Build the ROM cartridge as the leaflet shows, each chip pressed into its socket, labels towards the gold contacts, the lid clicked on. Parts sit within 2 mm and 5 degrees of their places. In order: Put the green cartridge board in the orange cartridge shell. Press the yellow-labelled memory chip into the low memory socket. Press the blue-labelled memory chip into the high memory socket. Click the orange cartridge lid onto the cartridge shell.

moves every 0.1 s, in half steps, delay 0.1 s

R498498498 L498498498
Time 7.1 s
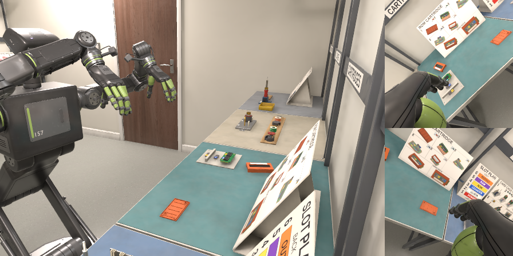C519 R438555464500600500584500446096t515488623i521606624m504606625r487607622l472604602e374529417 L463566544499600500416499554096t515512623i521394624m504394625r487393622l472396602e425560617

B504500500
B513502500
R500500498 L500498498 B526504500
B538505500
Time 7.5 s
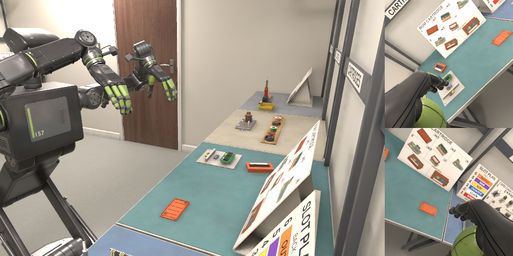C519 R440555463501600500584499446096t515488623i521606624m504606625r487607622l472604602e376529416 L464565543500600500416500554096t515512623i521394624m504394625r487393622l472396602e427559616

B547506500
B553507500
L498498496 B556507500
B555507501
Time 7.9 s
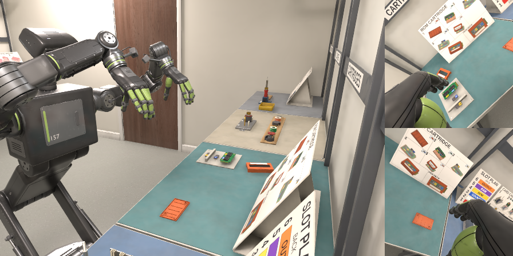C519 R460556454500600500584500446096t515488623i521606624m504606625r487607622l472604602e394529408 L485566533499600500416499554096t515512623i521394624m504394625r487393622l472396602e445559608

B552507501
B545506500
B535505500
B523503500
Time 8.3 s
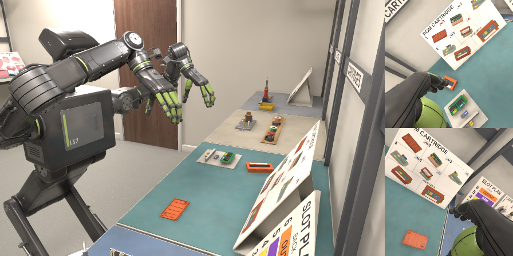C519 R481556445500600500584500446096t515488623i521606624m504606625r487607622l472604602e415529398 L505566524499600500416499554096t515512623i521394624m504394625r487393622l472396602e465560599

B511501500
hold
hold
hold
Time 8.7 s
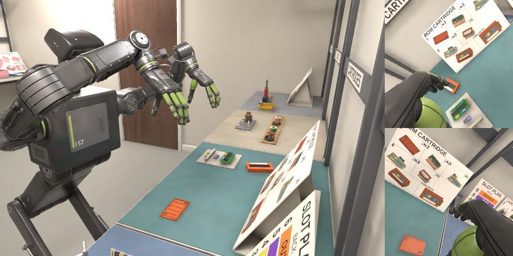C519 R483555443500600500584500446096t515488623i521606624m504606625r487607622l472604602e420528395 L508566522499600500416499554096t515512623i521394624m504394625r487393622l472396602e471560596

hold
hold
hold
hold
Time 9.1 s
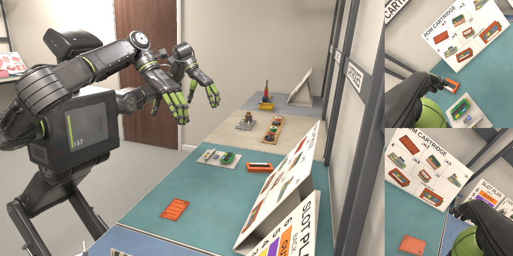C519 R484555443500600500584500446096t515488623i521606624m504606625r487607622l472604602e420529396 L508566522499600500416499554096t515512623i521394624m504394625r487393622l472396602e471560596

hold
hold
Li499500500m500504500
Li498500500m500524497r500516501l500505502
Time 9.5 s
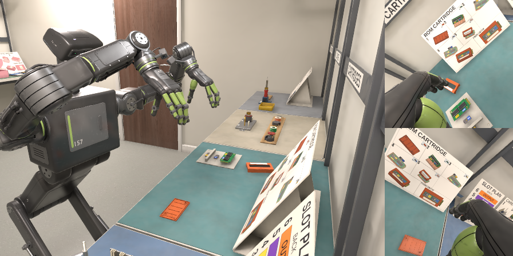C519 R483555443500600500584500446096t515488623i521606624m504606625r487607622l472604602e420529395 L508566522499600500416499554096t515512623i521394624m504394625r487393622l472396602e471560596

Li496500500m501551480r500543492l502529507
Li495500500m502555456r502562465l506558491
Lm502535456r503549448l507559463
Lm501513473r503523457l505534455
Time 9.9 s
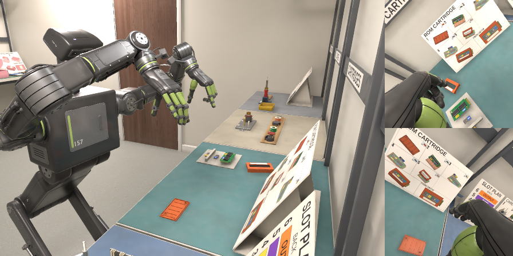C519 R484555443500600500584500446096t515488623i521606624m504606625r487607622l472604602e420529395 L508566522499600500416499554074t515512623i516395624m505451595r488449602l475442604e471560596

Lr501504479l501508466
Lm500501495l500500489
Lt500497501i500503501r500500496l500499495
R490496488e488492492 L506510500t500488501i500512501
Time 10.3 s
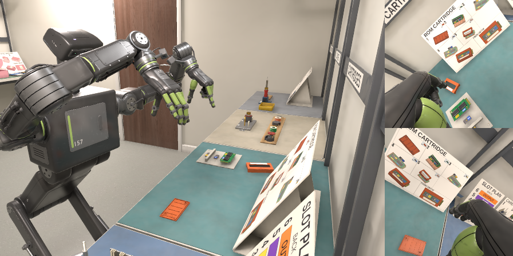C519 R484555443500600500584500446096t515488623i521606624m504606625r487607622l472604602e420529395 L508566522499600500416499554071t515512623i515396624m506456576r490460569l479462562e471560596

R478492472e468480480 L516528502500498500500t500489501
R465488456e446472467 L526546502500494500500t500488500i500511497
R453486443e437476459 L532560504500494500500t500491496i500510489
R445486431e435494449 L540572506500494498500t500489489i501512482
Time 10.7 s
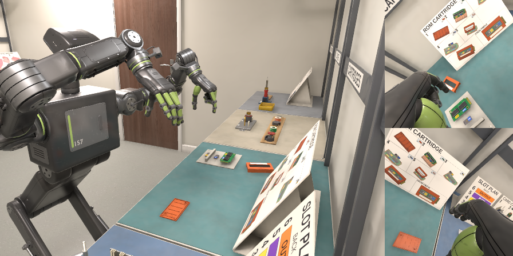C519 R477554435501600500584500446096t515488623i521606624m504606625r487607622l472604602e410524389 L514575523499600500414499552047t515497624i515414622m506456575r490460567l478461560e471567596

R439488425e433508443 L544580507500492498500t501487485i500508488
R437494421 L544584507502492500500t501484495i500508501m500500498r500499498l501500498
R437498421 L546586507502492498500t500498496i500500498m500500499r500499500l501500500
R439502423 L546586507500492498500t499497497i500503497r500500499
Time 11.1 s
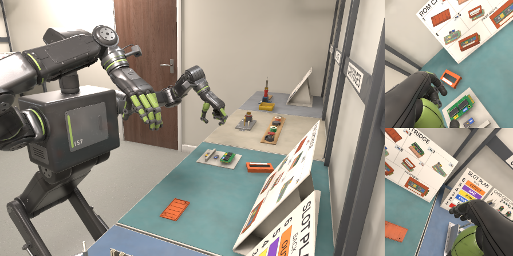C519 R465552420501600500584499446096t515488623i521606624m504606625r487607622l472604602e398526379 L523592524499600500412499548027t516482613i516423614m506456574r490460566l479461559e471577596

R441506425 L544586507500492498500t500489493i502512492m500500498r500500498l500500498
R447510435 L542584507500492498500t500501497i500498500m500500501r499500500l500501500
R457510447 L540582506500492498500t500505497i499495499r500500501
R468508464 L534572504500494498500i499491500l500500501
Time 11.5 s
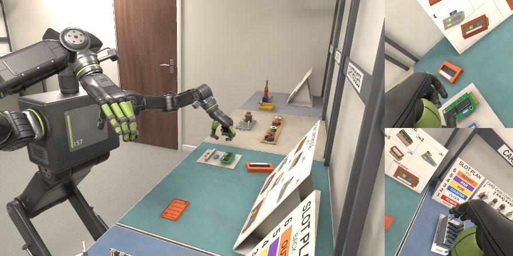C519 R454554406501600500584499446096t515488623i521606624m504606625r487607622l472604602e383533369 L532611526499600500409499542021t516478608i517428608m506456573r490460565l479461559e469584596

R478506474 L528560504500494498500t500504499e498500502
R488502486 L520540502
L512526502
L506512500500498500500
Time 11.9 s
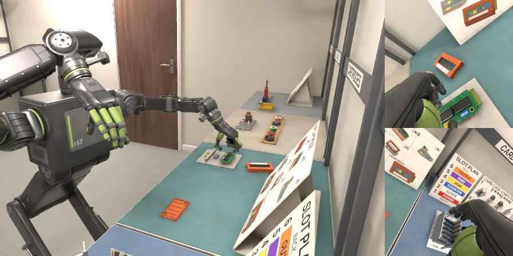C519 R450555401500600500584500446096t515488623i521606624m504606625r487607622l472604602e377537366 L538623527500600500408500539031t516485607i516421607m506456574r490460566l479461559e469585596

hold
hold
hold
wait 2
R496498498 L496496498
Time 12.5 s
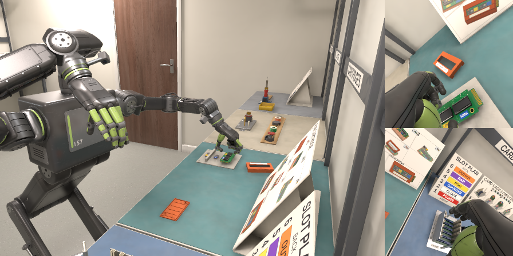C519 R450555401500600500584500446096t515488623i521606624m504606625r487607622l472604602e377537366 L539624527500600500408500538031t516485607i516421607m506456574r490460566l479461559e469585596

hold
R496498498 L498496498
R496498498 L498496498
hold
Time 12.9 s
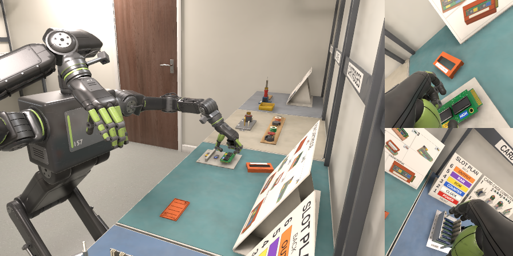C519 R450555401500600500584500446096t515488623i521606624m504606625r487607622l472604602e376537366 L538624527500600500408500538031t516485607i516421607m506456574r490460566l479461559e469585596

hold
L498506500
L498518502
L498524502500500502500
L498520500
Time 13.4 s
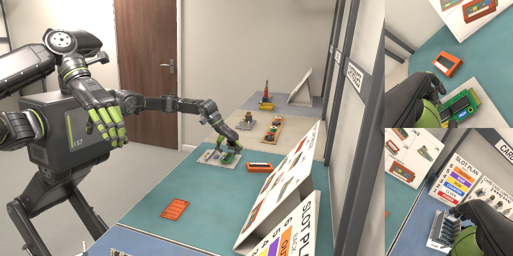C519 R449555401500600500584500446096t515488623i521606624m504606625r487607622l472604602e376537366 L538626527500600500408500538031t516485607i516421607m506456574r490460566l479461559e468586596

L500514498
L500510498
hold
hold
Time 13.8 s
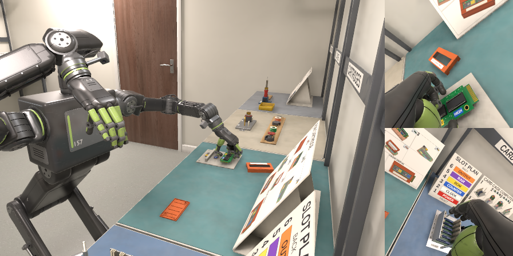C519 R450555401500600500584500446096t515488623i521606624m504606625r487607622l472604602e376537366 L538630527499600500408499538031t516485607i516421607m506456574r490460566l479461559e468587595

hold
L496498500t501495499i501505500
hold
Li500505500
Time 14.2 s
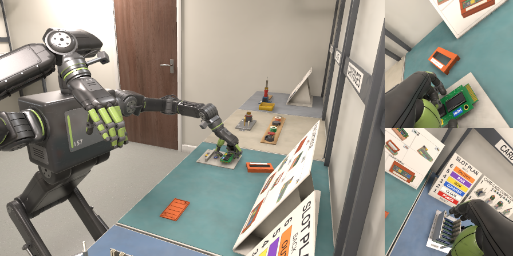C519 R450555401500600500584500446096t515488623i521606624m504606625r487607622l472604602e376537366 L538630527499600500408499538027t516482607i516424608m506456574r490460566l479461559e468587596

Lt499500500i500501500
Lt499497499i500503499m500500499r500500499
Lt500495499i501506498m500500497r500500497l500500497
Lt501493499i501507498l501500497
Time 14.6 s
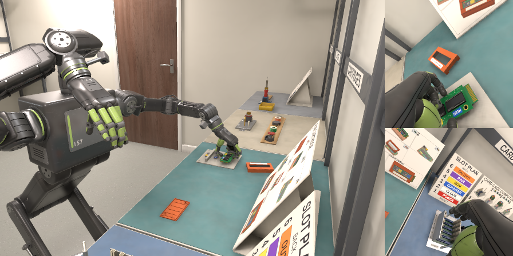C519 R450555401500600500584500446096t515488623i521606624m504606625r487607622l472604602e376537366 L538630527499600500408499538026t516482607i516424608m506456574r490460566l479461559e468587596

Lm500500497r500500497
Lm500500497r500500497l501499498
L498494500t500493498m500500497l500500498
L498488500m500500497r500500497l500500498
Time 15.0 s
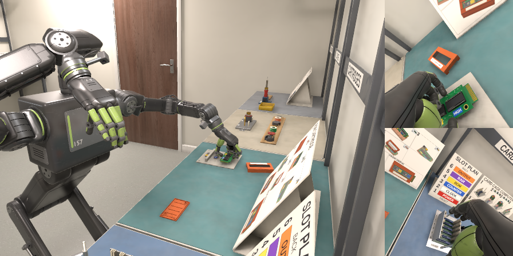C519 R450555401500600500584500446096t515488623i521606624m504606625r487607622l472604602e376537366 L538630527499600500408499538026t516482607i516425608m506456570r491460562l479460556e468587596

L498480498m500500497r500500497l500500498
L496474496
L488470486m500500497r499499497l500499498
L476470474
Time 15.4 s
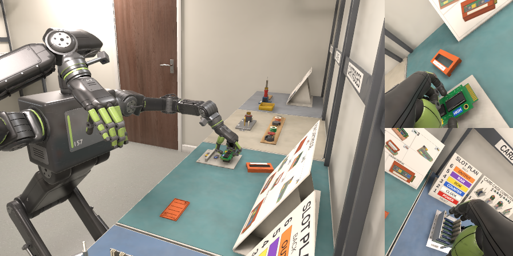C519 R450555401500600500584500446096t515488623i521606624m504606625r487607622l472604602e376537366 L538626527499600500408499538026t517482607i516424608m506456566r491460559l479460553e468586596

L462470462m500500497l500499498
L455472451
L451474449m500499498r500498499l500499499e520476490
L449472447e524532474
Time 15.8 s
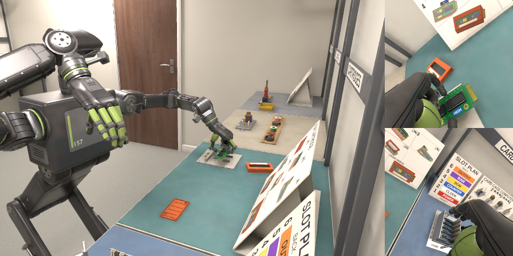C519 R449555401500600500584500446096t515488623i521606624m504606625r487607622l472604602e376537366 L528620517499600501408499538026t517482607i516424608m506456563r490459557l478459551e472579595

L445472441e530566460
L441470435e541570445
L431466423
L425464413
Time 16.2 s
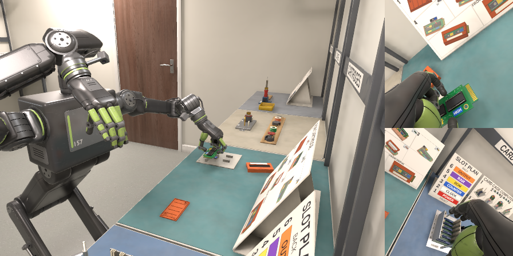C519 R450555401500600500584500446096t515488623i521606624m504606625r487607622l472604602e376537366 L517614505499600500408499538027t517481607i516424608m506455562r490457556l478458551e478589587

L423464407e573524389
L425470403e575488389
L431478401e569468383
L439488397e560456379
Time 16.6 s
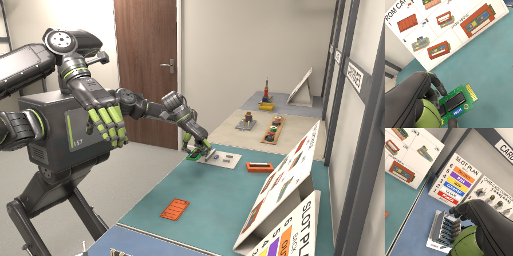C519 R450555401500600500584500446096t515488623i521606624m504606625r487607622l472604602e376537366 L501608485499600500408499539027t517481607i516424608m506455562r490457556l478458551e493595564

L447500391498500500500e547448385
L457516387e533446388
L469530388e521448398
L475540392e511450404
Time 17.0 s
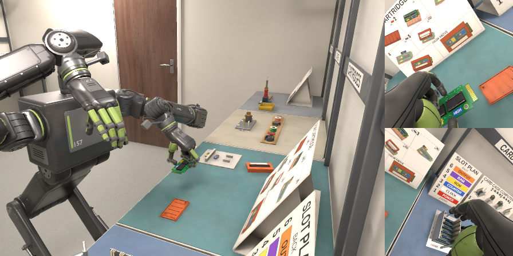C519 R450555401500600500584500446096t515488623i521606624m504606625r487607622l472604602e376537366 L491610461500600500408500538027t517481607i516424608m506455562r490457556l478458551e503585538

L479548398e501470410
L483550410e491498418
L487548428498502500500
L491546452
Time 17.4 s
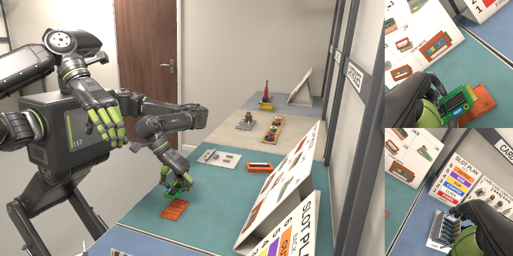C519 R449555400500600500584500446096t515488623i521606624m504606625r487607622l472604602e376537366 L487620440500600501408500538027t517481607i516424608m506455562r490457556l478458551e503578517

L496538476
L498524492
hold
hold
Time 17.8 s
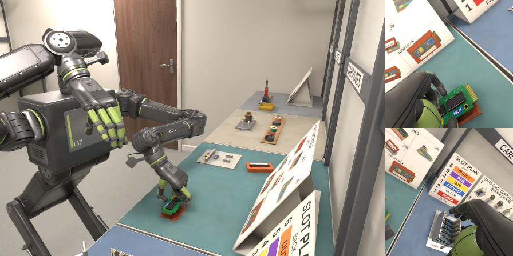C519 R449555400500600500584500446096t515488623i521606624m504606625r487607622l472604602e376537366 L486627435500600500408500539027t517481607i516424608m506455562r490457556l478458551e501583511

hold
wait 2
L500500506
hold
hold
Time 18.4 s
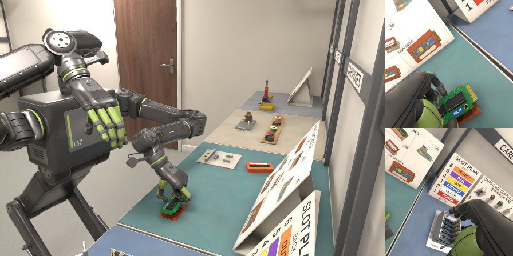C519 R449555400500600500584500446096t515488623i521606624m504606625r487607622l472604602e376537366 L486627435500600500408500539027t517481607i516424608m506455562r490457556l478458551e501583512

L500498502
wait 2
L500506504
L500514506498500500500
L500514504
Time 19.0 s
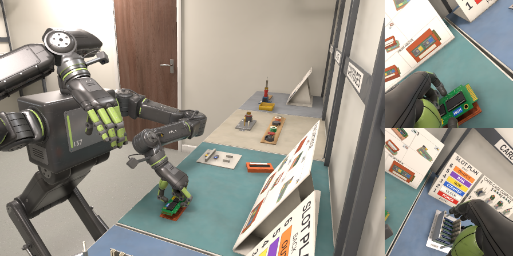C519 R449555400500600500584500446096t515488623i521606624m504606625r487607622l472604602e376537366 L486629436500600500408500539027t517481607i516424608m506455562r490457556l478458551e501584513

L500510502
L502508502t499494498
L502506504
L500504504
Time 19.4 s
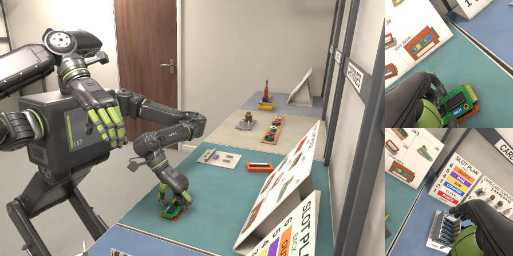C519 R449555400500600500584500446096t515488623i521606624m504606625r487607622l472604602e376537366 L486631436500600499408500539027t516481607i516424608m506455562r490457556l478458551e501585513

L498504502
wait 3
Lt500497499i501505498
Lt500499500i500501500
Lt500502500i500498500
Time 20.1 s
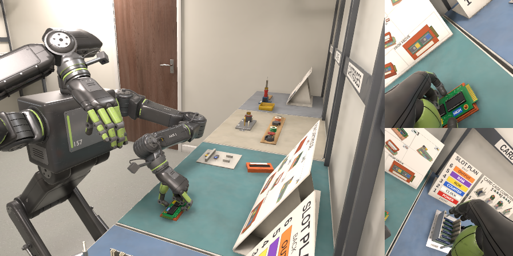C519 R449555400500600500584500446096t515488623i521606624m504606625r487607622l472604602e376537366 L486632436500600499408500539027t516481607i516424608m506455562r490457556l478458551e501586514

Lt499503501i499497500
Lm500500501
Lt500501500m500501505r500501504l500501501
Lm500501507l501503503
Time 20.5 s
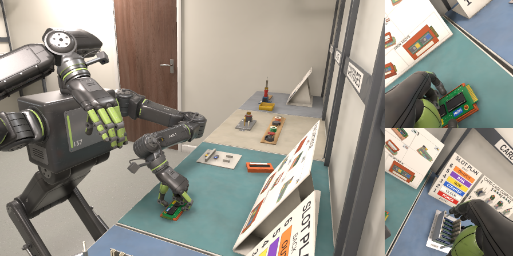C519 R449555400500600500584500446096t515488623i521606624m504606625r487607622l472604602e376537366 L486632436500600499408500539031t515484608i516422608m506455563r490458556l478458551e501586514

Lm500501507l501502505
L500496502m500500506r500501505l500501503
L500490502m500500505r500501505l500500502
L500480502r500501505l500500502
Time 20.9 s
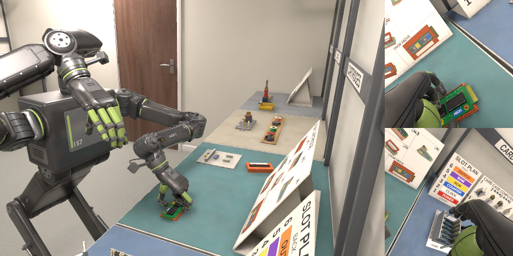C519 R449555400500600500584500446096t515488623i521606624m504606625r487607622l472604602e376537366 L486632436500600499408500539030t516484607i516421608m506456571r490459561l479461555e501586514

L498472502r500500502
L500466508498502500500r500500501
L504466522500506500500r500500501l500500502e510474522
L511470542500512500500
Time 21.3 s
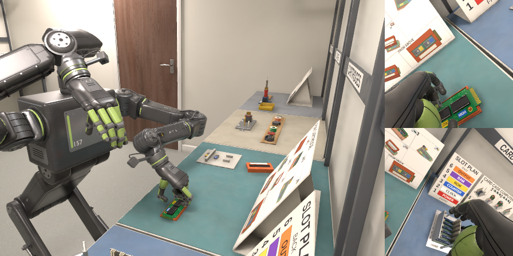C519 R449555400500600500584500446096t515488623i521606624m504606625r487607622l472604602e376537366 L486627436500600499408500540030t516484607i516421608m506456574r490460565l478461557e501584514

L517474564502520500500
L523478582502526498500l501500501
L527480592502534498500
L527482596504540498500
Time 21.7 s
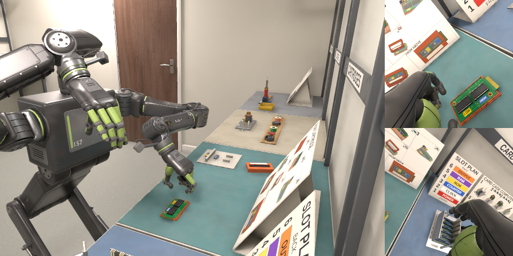C519 R449555400500600500584500446096t515488623i521606624m504606625r487607622l472604602e376537366 L490621449500600500414500552030t516484607i516421608m506456574r490460566l478461559e504579530

L527484594504542496500
L525488592504544496500
L525492592504546496500
L525496590504548496500
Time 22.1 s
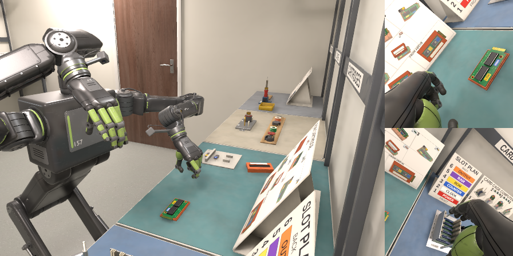C519 R449555401500600500584500446096t515488623i521606624m504606625r487607622l472604602e376537366 L496618469503600502435501576030t516484607i516421608m506456574r490460566l479461559e499575561

L525496588504548496500
L525498588502548496500
L525500590502548496500
R498498500 L525502590502550496500
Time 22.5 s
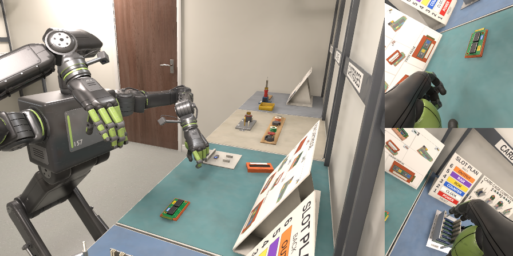C519 R450555401500600500584500446096t515488623i521606624m504606625r487607622l472604602e376537366 L502618488506600502465500594030t516484607i516421608m506456574r490460566l479461559e483571586

L525504590502550494500
L525506590502548494500
L523508590500546496500
L523512592500544496500
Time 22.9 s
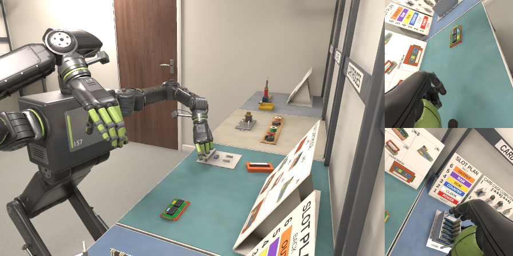C519 R450555401500600500584500446096t515488623i521606624m504606625r487607622l472604602e376537366 L508619508510599500499500600030t516484607i516421608m506456574r490460566l479461559e470567597

L525514592500542496500
L523516586500536496500e486504510
L521514572500528498500
L515510556502520498500
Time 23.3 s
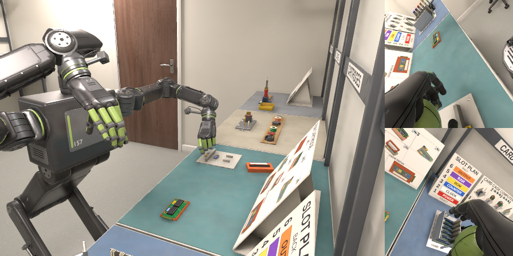C519 R450555401500600500584500446096t515488623i521606624m504606625r487607622l472604602e376537366 L514622527512599495528501596030t516484607i516421608m506456574r490460566l479461559e463566601

L510506540502512498500
L506504524
L502500510500502500500
L498498502500502500500
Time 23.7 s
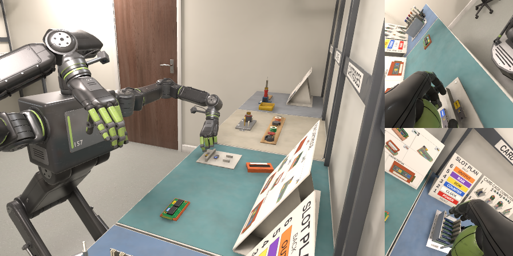C519 R450555401500600500584500446096t515488623i521606624m504606625r487607622l472604602e376537366 L517624537513599494538501593030t516484607i516421608m506456574r490460566l479461559e463566601

L498498498
hold
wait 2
L498498496
L498498494
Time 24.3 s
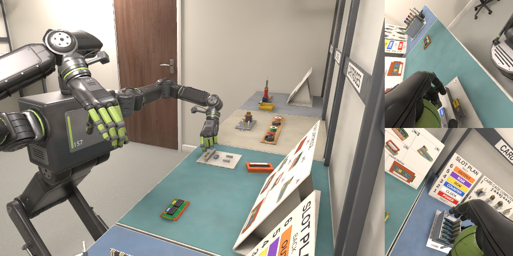C519 R450555401500600500584500446096t515488623i521606624m504606625r487607622l472604602e376537366 L517624537513599494539501592030t516484607i516421608m506456574r490460566l479461559e463566601

hold
hold
hold
L498502502500500496500t500499500
L496506504498500492500t500494499i501507498m500500499r500500499
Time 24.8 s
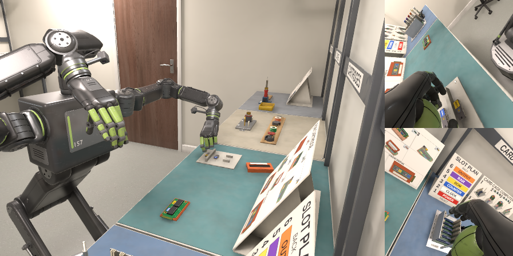C519 R450555401500600500584500446096t515488623i521606624m504606625r487607622l472604602e376537366 L517624537513599494539501592030t516484607i516421608m506456574r490460566l479461559e463566601

L494510504498500490500t500498499i500504499m500500501r500500499
L494510500496500488500t500494498i501507498m500500499
L496510500496500488500t500501500i500499501m500500501r500500501
L498510500496500490500
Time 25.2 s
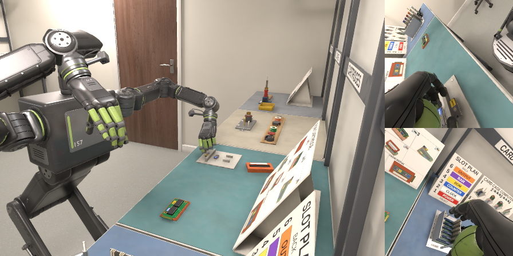C519 R450555401500600500584500446096t515488623i521606624m504606625r487607622l472604602e376537366 L517627537521597491539500592022t516479606i517428606m506456574r490460566l479461559e459565603

L498514500498500492500
L498516498
L498514498
L500508498r500500499
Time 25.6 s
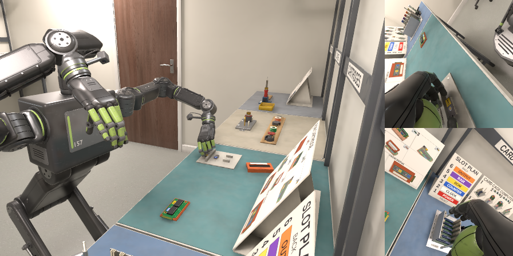C519 R450555401500600500584500446096t515488623i521606624m504606625r487607622l472604602e376537366 L517631537525596490538499592025t516481606i516425608m506456574r490460567l479461559e458565604

L500502498
hold
hold
Lt501495500i501505500
L498498498498500500500
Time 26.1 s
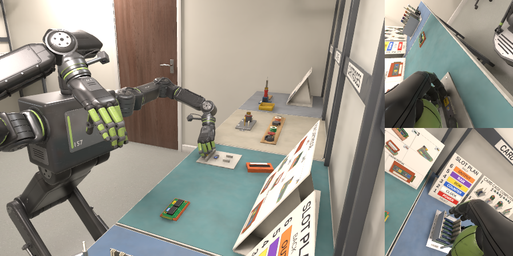C519 R450555401500600500584500446096t515488623i521606624m504606625r487607622l472604602e376537366 L517631537525596490539499592025t516481606i516425608m506456574r490460566l479461559e458565603

Li500505500
Li500505500
Lt500502499i500502499
Lt500499499i501503498m500500498r500500498l500500499
Lm500500497r500500497l500500497
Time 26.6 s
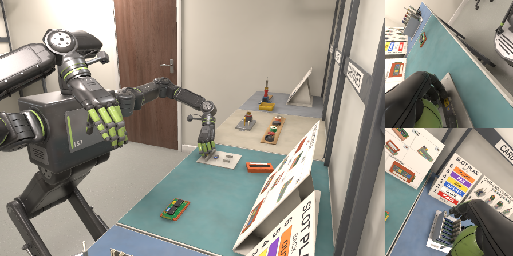C519 R449555401500600500584500446096t515488623i521606624m504606625r487607622l472604602e376537366 L517631537525596489539500592020t517478607i517430608m506456574r490460566l479461559e458565604

Lt500495499i500504499m500500497
Lm500500497r500500497
L498494498t500495499i501506499m500500497r500500497l501499498
L498488498i501507498m500500497l501499498
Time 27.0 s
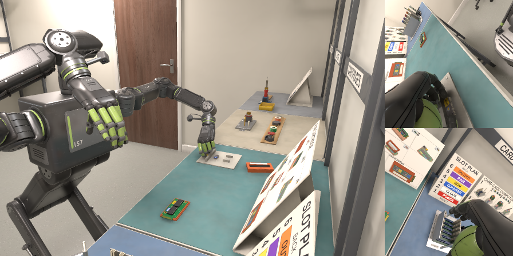C519 R449555401500600500584500446096t515488623i521606624m504606625r487607622l472604602e376537366 L517631537525596489538500592019t517478606i517430607m506456571r490460563l479461556e458565604

L498480498m500500497r500500497l501499498
L498474498t500497499i501505499m500500497l500500498
L496466490t500498499i501504499m500500497r500499498l500499498
L494462478l500499499
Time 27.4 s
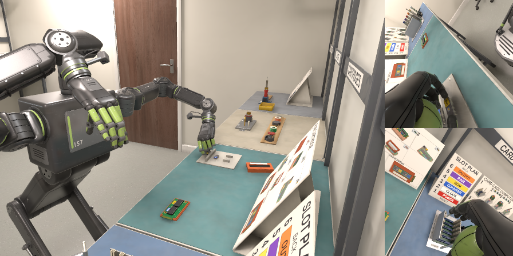C519 R450555401500600500584500446096t515488623i521606624m504606625r487607622l472604602e376537366 L517628537525596489539500592019t517478607i517430608m506456567r490460560l479460554e457565604

L487464454m500499500r499498500
L479470428m500500501l500500501
L473476408
L471480400
